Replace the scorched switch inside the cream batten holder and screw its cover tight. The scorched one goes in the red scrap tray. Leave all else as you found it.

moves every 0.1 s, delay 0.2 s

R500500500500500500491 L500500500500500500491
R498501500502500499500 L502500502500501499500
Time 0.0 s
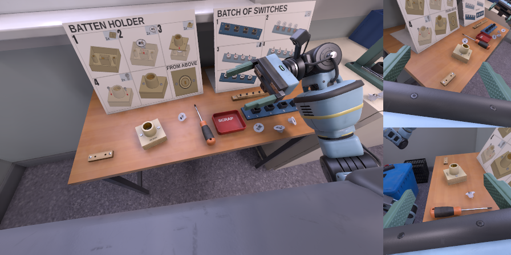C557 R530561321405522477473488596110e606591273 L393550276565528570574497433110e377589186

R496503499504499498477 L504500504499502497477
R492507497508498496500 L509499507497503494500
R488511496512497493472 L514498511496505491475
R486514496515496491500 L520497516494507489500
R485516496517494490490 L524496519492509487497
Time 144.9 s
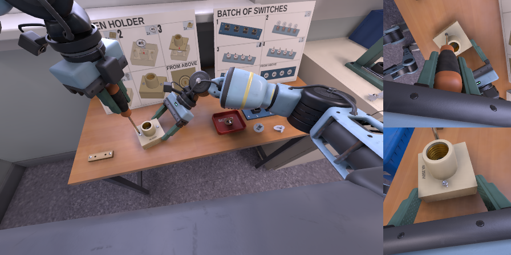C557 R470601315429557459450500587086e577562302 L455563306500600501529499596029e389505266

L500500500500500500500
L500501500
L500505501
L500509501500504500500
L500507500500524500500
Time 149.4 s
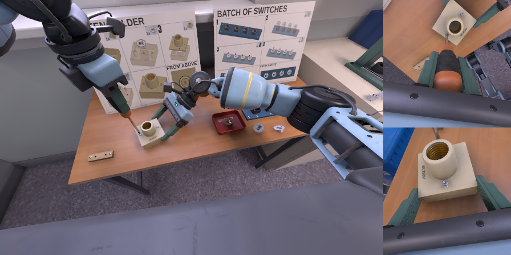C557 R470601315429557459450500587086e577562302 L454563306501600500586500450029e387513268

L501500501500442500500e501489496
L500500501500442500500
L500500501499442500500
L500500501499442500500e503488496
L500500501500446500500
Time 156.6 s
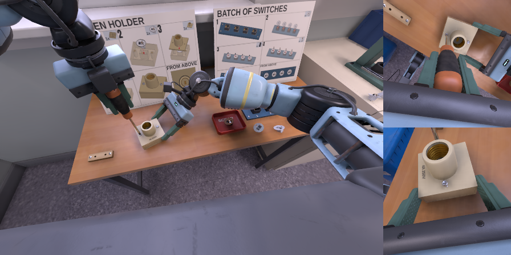C557 R470601315429557459451500587086e577562303 L455565306500600500592500540029e388511268

L499503500501559500500
L498503500501559500500
L498503501501559500500e499509502
L498503501501558500500
L499503501501559500500
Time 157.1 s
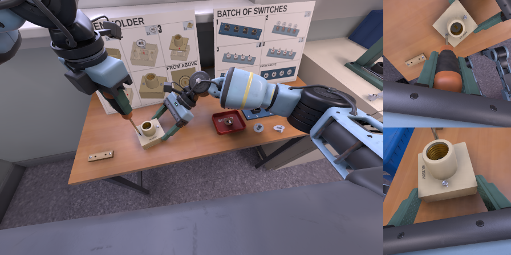C557 R470601315429557459451500587086e577562303 L454565306500600500578500437029e387517269

L499503501501559500500e499508502
L499503501501559500500
L499503502501558500500
L499503502501558500500e500508502
L499503502501558500500
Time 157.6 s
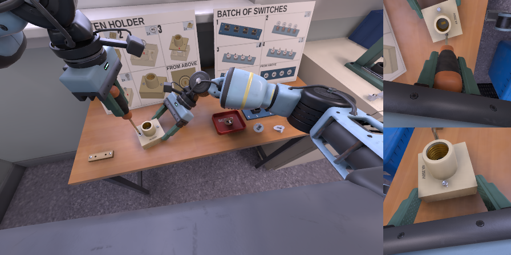C557 R470602315429557459451500587086e576563303 L454565306500600500480500402029e387521270

L500503502501559500500
L500503502501559500500e500508502
L500503502501559500500
L500503501501559499500e500505501
L501502501501555500500
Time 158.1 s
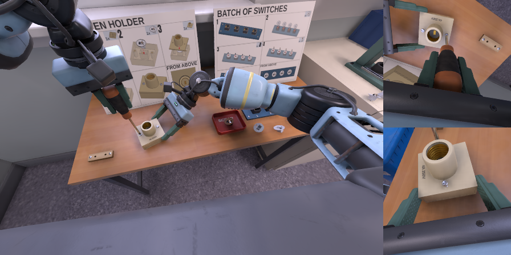C557 R470601315429557459451500587086e577562303 L454565307500600500404500472029e387525272

L501498501501534500500
L500494501501509500500
L500494500500479500500
L500497499500455500500
L500500499500444500500e499491497
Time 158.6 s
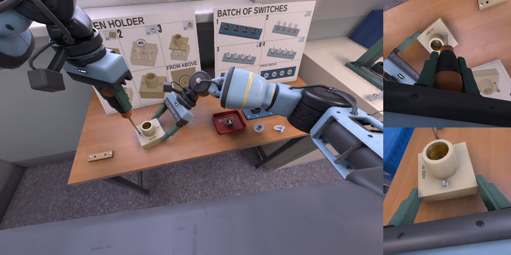C557 R470601315429557459451500587086e577562302 L454564307500600500405500532029e388525272

L499500499499443500500
L500499499499442500500
L500500499500442500500
L500500499500442500500e498491496
L500500499500442500500
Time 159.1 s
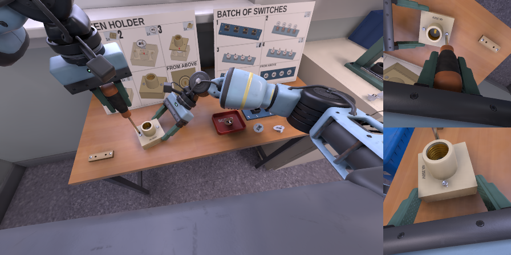C557 R470602315429557459450500587086e576563302 L454564307500600500420500439029e387522271

L500499500500442500500
L501499500500442500500e501492498
L501500500499442500500
L501500499499442500500e500491497
L501500500500442500500
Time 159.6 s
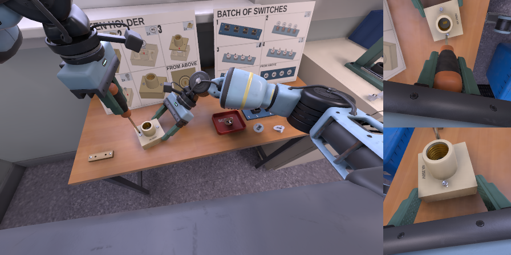C557 R470601315429557459450500587086e577562302 L454563306500600500517500401029e387518269

L501499500500442500500e501490497
L501500500500442500500
L501500500500442500500e502489497
L500500500499442500500
L500499501499443500500
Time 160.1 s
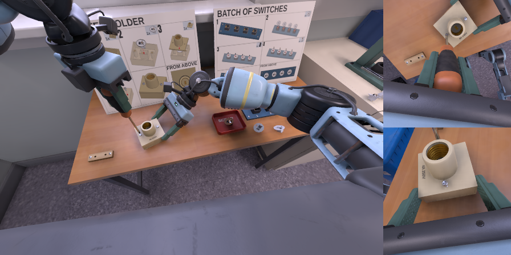C557 R470601315429557459450500587086e577562302 L455563306500600500598500480029e388512268

L500500501499443501500e503488497
L501500501500442501500
L501499500500442500500
L500500500500446500500
L499500501500466500500
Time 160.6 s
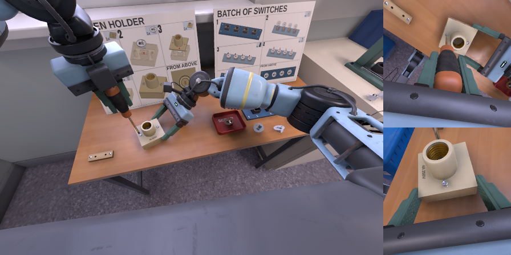C557 R470602315429557459450500587086e576562302 L455564307500600500563500577029e389506266

L500500500500488500500
L500499500500498500500
hold
L500501500e501497499
L500506500
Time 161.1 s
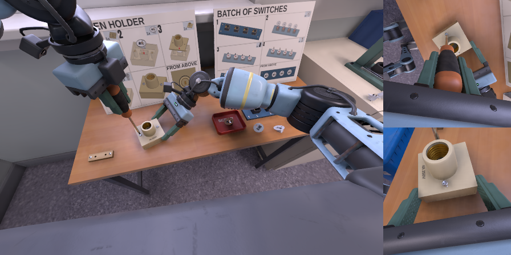C557 R470602315429557459450500587086e576562302 L455564307500600500527500596029e390505266

L500510499500503500500
L500508499500516500500
L500506500500531500500
L499506500500539500500
L499506500500540500500
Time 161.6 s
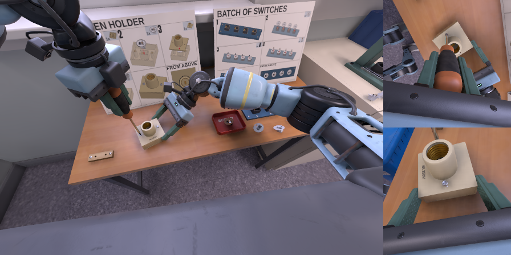C557 R470602315429557459451500587086e576562303 L455565307500600501542499591029e389506267

L499506499500540500500e497507501
L499506499500540500500e498506501
L499506500500541500500e498508502
L499506500500541500500
L499505500500540500500
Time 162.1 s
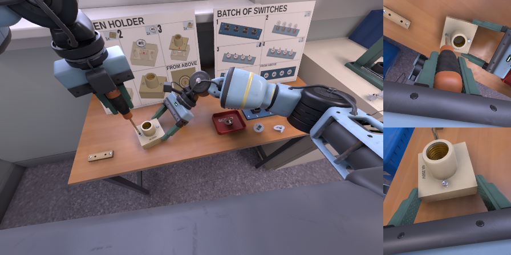C557 R470601315429557459451500587086e576562303 L455565306500600500589499545029e388509267

L499505500501540500500
L499505500501540500500
L499505500501540500500e498506501
L499505500500540500500e498506501
L499505501500541500500e499507502
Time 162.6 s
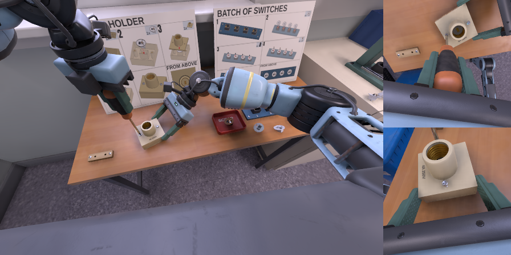C557 R470601315429557459451500587086e577562303 L455565306500600500594500465029e387514268

L499505501500541500500e499508502
L498505501501540500500e498508501
L498505501501540500500e498508501
L499505501501540500500e498507501
L499505501501540500500
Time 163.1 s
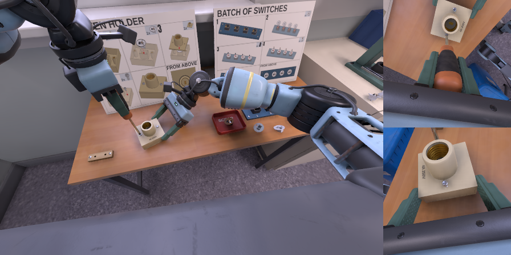C557 R470601315429557459451500587086e577562303 L454565306500600500551500414029e387516269

L499505501501541500500
L499505502501541500500
L499505502501541500500
L499505502501541500500e499507501
L499505501501539500500e499503500
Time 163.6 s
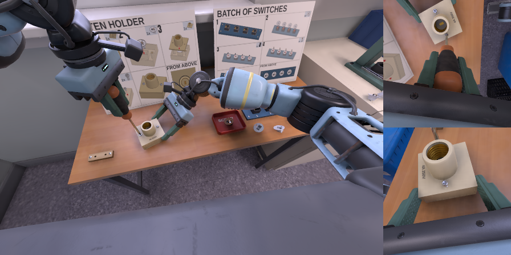C557 R470601315429557460451500587086e577562303 L454565306500600500472500404029e387520270

L500505501501530500500
L500505501500521500500
L500505501500517500500
L500505501500516500500
R500500500500500500500 L500500500500498500500
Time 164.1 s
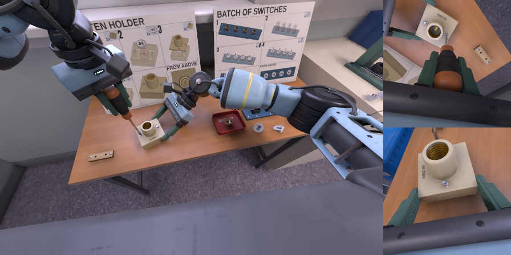C557 R470602315429557460451500587086e577563303 L454565306500600500427500431029e387522271

hold
hold
hold
hold
L500497500
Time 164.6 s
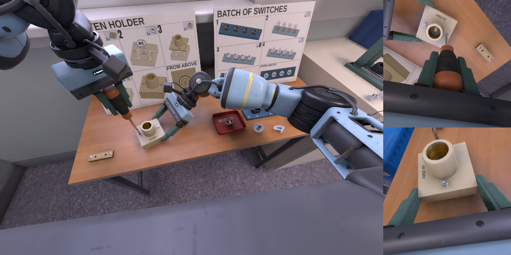C557 R470602315429557460451500587086e577562302 L454565306500600500427500432029e387522270

L500493500500497500500
L500488500500478500500
L500484499500457501500e502484497
L500481499500449501500e502482496
L501481499500447500500e503482496
L504485501500446500500e504484497
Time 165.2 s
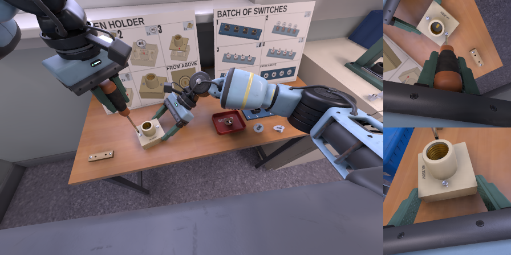C557 R470602315429557460451500587086e577563302 L454560306500600500461500408029e388516269

L507489503500447500500e507484499
L512494506500447500500e512486503
L515496508500447500500e515488506
L518499509500447500500e518487507
L519500510500447500500e520486507
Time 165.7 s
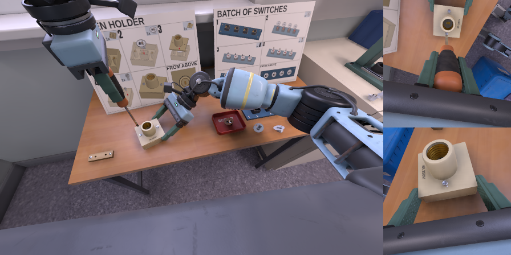C557 R470602315429557460451500587086e577562302 L457553307500600500549500413029e391509269

L518501510500446500500e519488506
L516502510500446500500e518489505
L513505508500447500500e515489503
L509509505500447500500
L504514503500447500500
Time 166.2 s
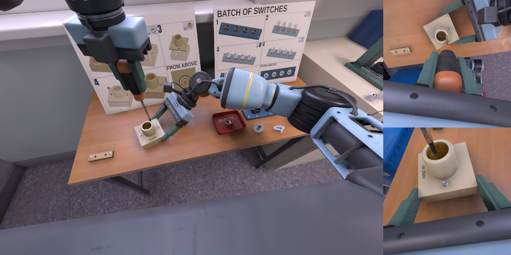C557 R470601315429557460451500587086e577562302 L466553313500600500600500494029e401503273

L501517501500446500500
L500516500499446500500
L500513500499450500500e505492498
L500507500500469501500
hold
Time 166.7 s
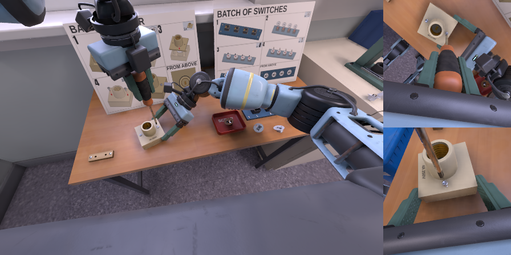C557 R470602315429557460451500587086e577563302 L469562314500600500550500586029e405499273

L500500500500498500500
hold
hold
L500504500
L500508501500504500500e496514506
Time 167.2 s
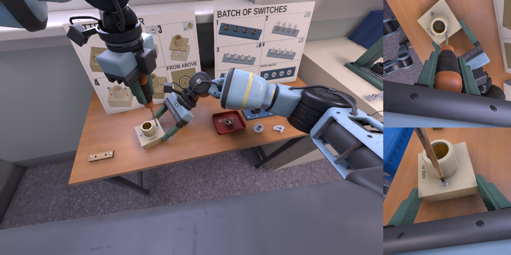C557 R470602315429557460451500587086e577563302 L469563315500600500533500594029e405498272

L500507500500524500500e493521508
L499505500500546499500e493518506
L499505500500556499500
L499504500500558499500
L499504500501559500500
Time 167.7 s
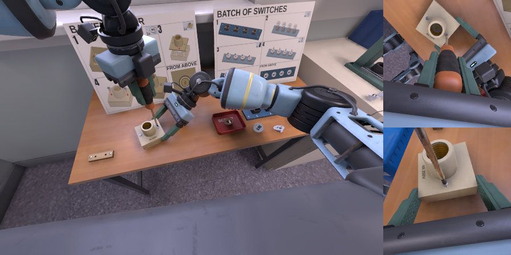C557 R470602315429557460451500587086e577563302 L469564315500600500572500570029e403505275

L499504500501559500500
L499504500501558499500e497511503
L499504501500559499500e497509502
L499504501501559500500
L499504501501558500500
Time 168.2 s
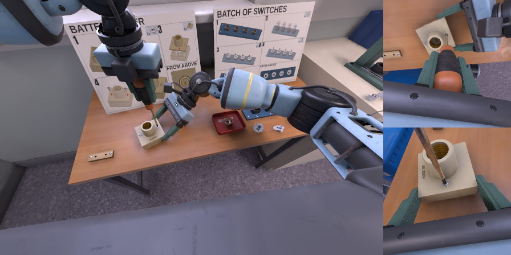C557 R470602315429557460451500587086e577563303 L468564314500600500595500469029e401511277

L499504501501556499500
L499504501501555499500e497505500
L499504501501556499500e499502500
L499503502501557500500e499505501
L500503502501558500500
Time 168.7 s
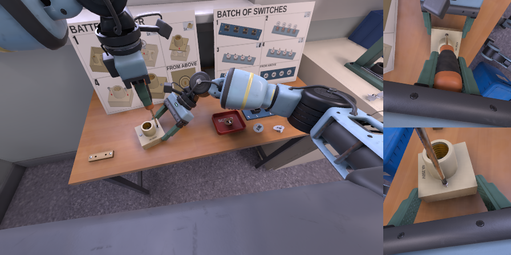C557 R470602315429558460451500587086e577563303 L468565314500600500520500402029e401515278

L500503502501558499500
L500503502501559499500
L500503502501559499500e499509502
L500503502501558499500
L501503502501558499500
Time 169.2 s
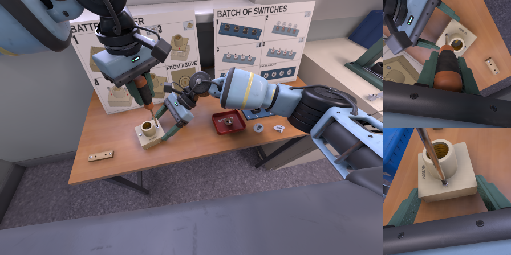C557 R470602315429558460451500587086e577562303 L468564315500600499430500428029e401519279

L501502501501559500500e501507502
L501502501501557500500
L501499501501539500500
L500494501
L500493500501484500500
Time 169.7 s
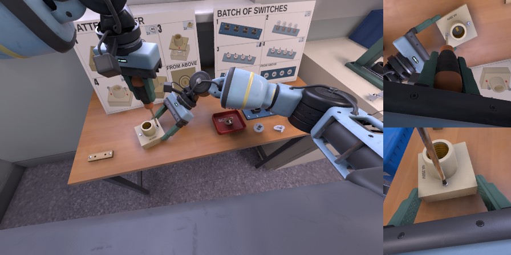C557 R470601315429558460451500587086e577562302 L468564315500600499406500534029e401523280

L500496499500457500500e500491498
L499500499499445500500e497490496
L499500500500443500500
L500500499500443500500
L500500499499443500500
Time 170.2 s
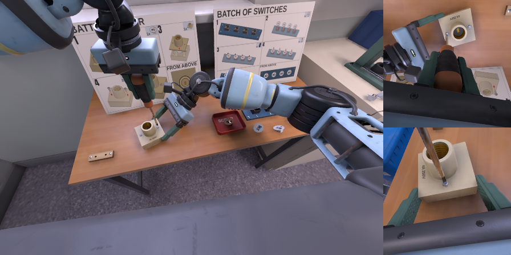C557 R470602315429558460451500587086e577563302 L468563315500600500402500479029e401519279

L500500499499442500500e500490497
L500499499500442500500
L500499499500442500500
L500500499500442500500
L500500500499444501500
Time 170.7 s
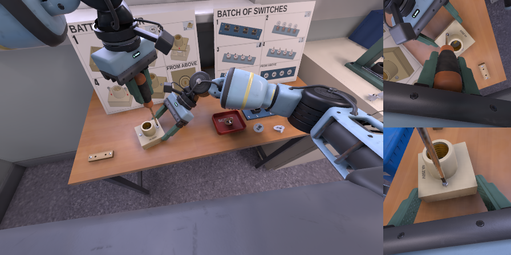C557 R470602315429557460451500587086e577562302 L468563314500600500463500407029e401516278

L501500500499446501500
L502500500500446500500
L501500499500444500500
L500499500500443500500
L501499500500442501500e504487497
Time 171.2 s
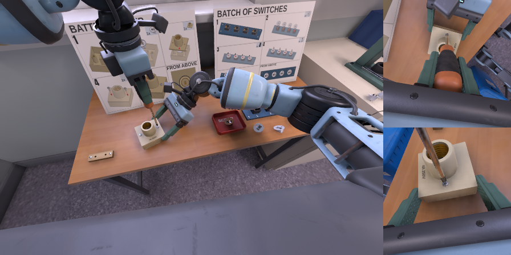C557 R470602315429558460451500587086e577562302 L468563314500600500562500422029e401512277

L501500500499442501500
L501500501500442500500
L500500501500442500500e503488496
L501500500500443500500
L501500500499442501500
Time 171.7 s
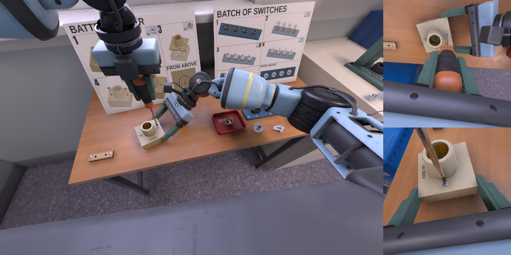C557 R470602315429558460451500587086e577562302 L469563315500600500596500529029e403506275

L500500501499442501500e505488496
L500499501500457500500
L500499500500481500500
hold
L500500500500500500500
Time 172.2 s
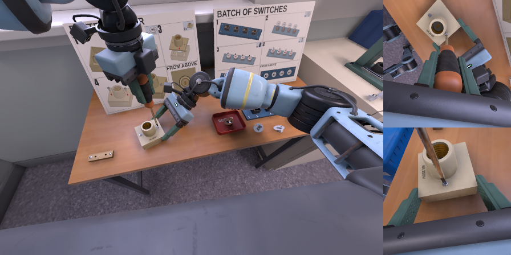C557 R470602315429558460451500587086e577562302 L469563315500600500538500593029e404501273

hold
L500503500
L500508500
L500508500500515500500e496515506
L500504500500538500500
L499504500500553499500
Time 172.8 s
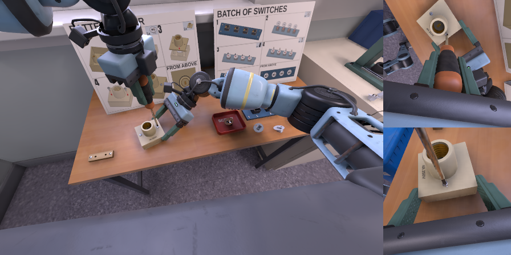C557 R470602315429558460451500587086e577562302 L469565315500600500537500593029e404503275

L499504499500558499500
L499504499501559499500
L499504500501558499500e496510502
L498503501500558500500
L499503501501559500500
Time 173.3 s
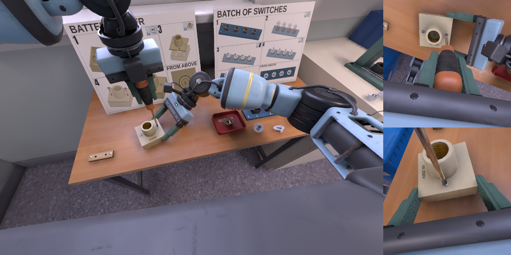C557 R470602315429558460451500587086e577562303 L469565314500600500595500531029e402510277

L499503501501558500500
L498503501501555499500e496509501
L498503501501555499500e498503500
L499503501501556500500
L500503502501558500500
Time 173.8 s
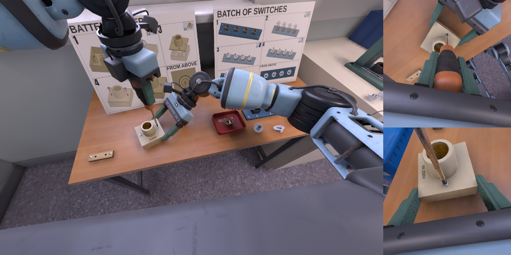C557 R470602315429558460451500587086e577562303 L468565314500600499566499425029e401514278

L499503502501558499500e498510502
L499503502501559499500
L500503502501559499500
L500503502501558499500e499509502
L500503502501558499500
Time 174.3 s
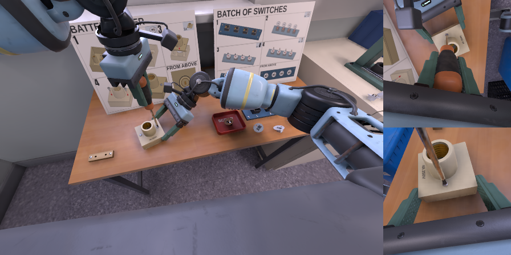C557 R470602315429558460451500587086e577562303 L468565315500600499465499406029e401519279

L500503502501559499500
L501503502501559499500e501507502
L501503501501559499500
L501503501501559499500
L501501501501548499500
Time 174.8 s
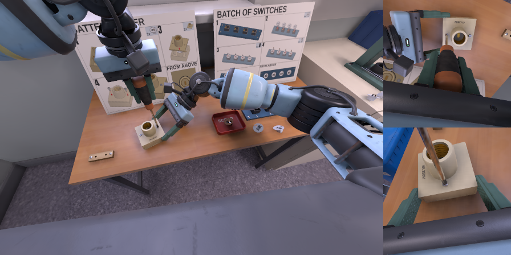C557 R470602315429558460451500587086e577562303 L468565315500600499403500477029e401522280

L501496501501525500500
L500494500501496500500e500492498
L500495500500467500500
L499498500500449500500
L499499500500443500500
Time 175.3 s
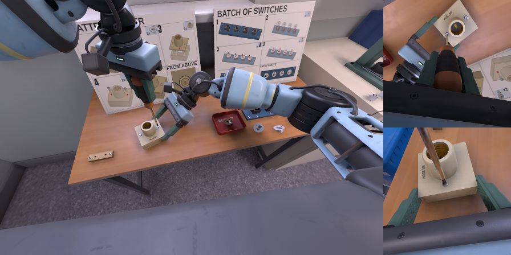C557 R470602315429558460451500587086e577562302 L468563315500600500404500528029e401522280

L499500499499442500500e500492498
L500500499499443500500
L500499499500442500500
L500500499500442500500
L500500499500443500500e500490497
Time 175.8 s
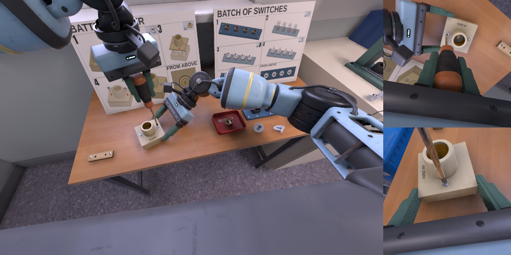C557 R470601315429558460451500587086e577562302 L468563315500600500429500430029e401518279

L500500499499442500500
L500499499499443500500
L500500500500445501500
L501500500500446501500
L501500500500445500500
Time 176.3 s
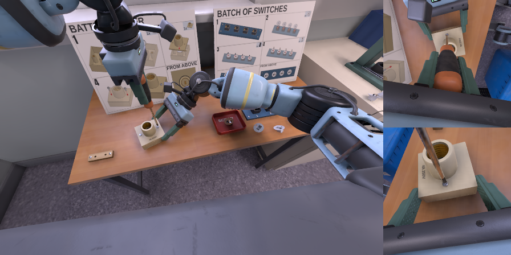C557 R470601315429558460451500587086e577562302 L468563314500600500528500404029e401514278

L501499500500443500500
L501500500499442500500
L501500500499442500500
L501500500500442501500e504487497
L501499500500442501500
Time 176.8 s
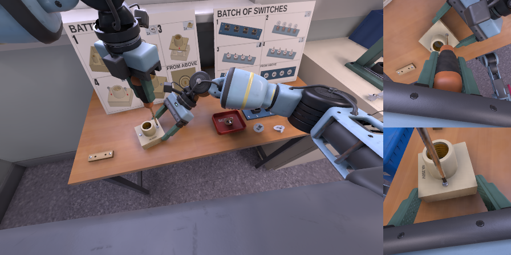C557 R470601315429558460451500587086e577562302 L468563314500600500597499477029e401510277

L501499500500443500500
L500500501499442500500
L500500501499442500500e504486495
L500500501500449501500
L500500500500471501500
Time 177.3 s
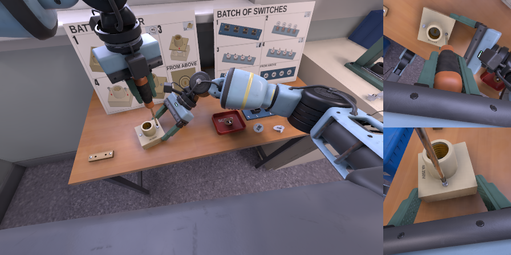C557 R470602315429558460451500587086e577562302 L469563315500600500565500576029e403504275

hold
hold
L500504500500500500500
L500508500500504500500
L500506499500524500500
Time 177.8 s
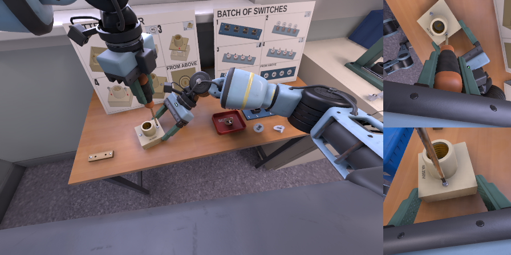C557 R470602315429558460451500587086e577562302 L469563315500600500534500594029e404502274

L500503499500546499500
L499503499500556499500
L499503499500558499500e495512503
L499503500500559499500
L499503500500559500500
